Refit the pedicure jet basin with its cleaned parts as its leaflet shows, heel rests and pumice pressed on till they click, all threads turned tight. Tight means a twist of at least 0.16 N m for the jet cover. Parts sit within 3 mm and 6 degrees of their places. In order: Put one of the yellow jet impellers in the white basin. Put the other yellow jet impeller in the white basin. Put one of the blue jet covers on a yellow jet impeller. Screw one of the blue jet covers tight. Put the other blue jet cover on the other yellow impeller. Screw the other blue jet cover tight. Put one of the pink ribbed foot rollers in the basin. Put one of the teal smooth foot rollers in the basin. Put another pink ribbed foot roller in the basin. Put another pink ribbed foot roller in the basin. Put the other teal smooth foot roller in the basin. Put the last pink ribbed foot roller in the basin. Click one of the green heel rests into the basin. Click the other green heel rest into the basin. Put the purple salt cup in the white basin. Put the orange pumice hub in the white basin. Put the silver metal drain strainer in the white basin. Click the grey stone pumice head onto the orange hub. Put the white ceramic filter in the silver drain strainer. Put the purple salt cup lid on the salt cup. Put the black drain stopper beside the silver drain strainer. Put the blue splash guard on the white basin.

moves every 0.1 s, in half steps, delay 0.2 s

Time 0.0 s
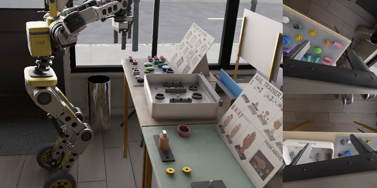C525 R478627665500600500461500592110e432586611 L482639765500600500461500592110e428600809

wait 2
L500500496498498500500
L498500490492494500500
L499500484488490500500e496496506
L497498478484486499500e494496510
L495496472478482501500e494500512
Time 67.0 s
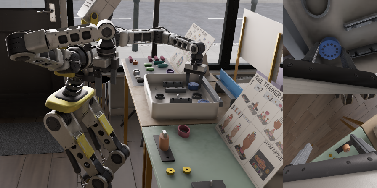C525 R474627524500600500534500594110e404586516 L580680664500600500415500553058e532625717

L501502503500600500500
L501502503500602500500
L501502503500600500500e499496502
L501502503500600500500
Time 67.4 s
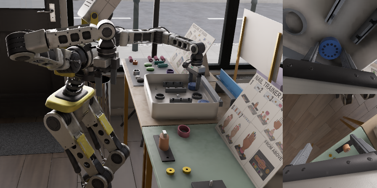C525 R475627524500600500534500594110e404586516 L580681663500600500474500597058e532625717

L501502503500600500500
L501502503500600500500
L500502504500594500500
L500502504500562500500e498494504
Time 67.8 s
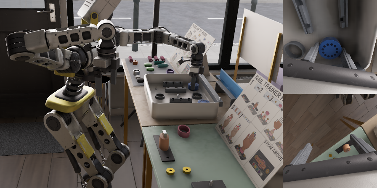C525 R474627524500600500534500594110e404586516 L580681663500600500548500588058e532625717

L500502504500520500510
L500502504500464500505
L500502504500414500500
L500500500500394500500
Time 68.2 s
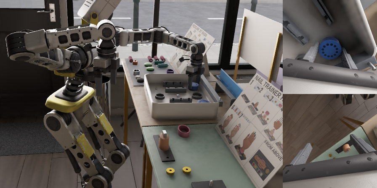C525 R475627524500600500534500594110e404586516 L580681664500600500560500580063e532624718

L500500500500390500500
L500500500500390500500e499494502
L500498500500390500500
L501498498500390500500
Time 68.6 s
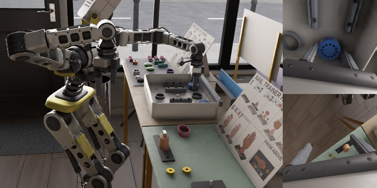C525 R475627524500600500534500594110e404586516 L580681664500600500482500598063e532624718

L501500498500396500500
L500502500500426500500
L500500500500466500493
L500500500500528500500
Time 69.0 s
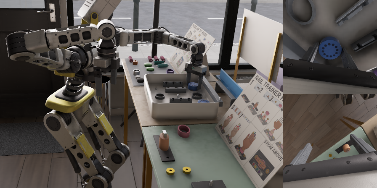C525 R475627524500600500534500594110e404586516 L580681664500600500422500562063e532625717

L500500500500582500496e499494502
L500498500500606500500
L499498502500610500500
L499498502500610500500
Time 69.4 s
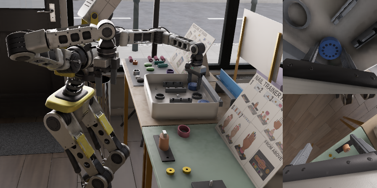C525 R475627524500600500534500594110e404586516 L580681664500600500458500591058e532624717

L499498502500610500500e499496502
L499498502500610500500
L498498504500604500500
L498498504500574500500
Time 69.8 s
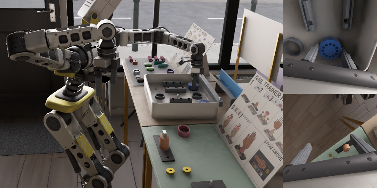C525 R475627524500600500534500594110e404586516 L580681663500600500540500592058e532624717

L500498504500534500510
L500498504500472500505e498492504
L500498504500418500500
L500500500499394502500
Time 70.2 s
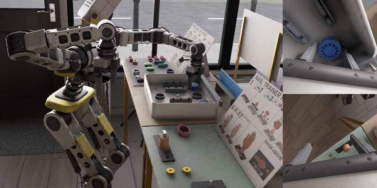C525 R474627524500600500534500594110e404586516 L580681664501600500560500580066e532624718

L500500500500390500500
L500500500500390500500
L500500500500390500500e500498500
L500500500500390500500
